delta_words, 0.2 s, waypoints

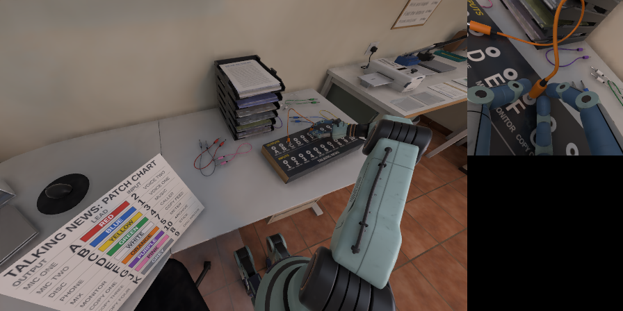R 430 570 628, -74 43 52, 57 -1 82, 16, tips 0 -27 146, 10 4 147, -10 3 147. Base. Camera 1393, 0 79 62, 100 0 0

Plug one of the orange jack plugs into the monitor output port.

R right 0 open 16t500499500i509507499m492506499 B500500500
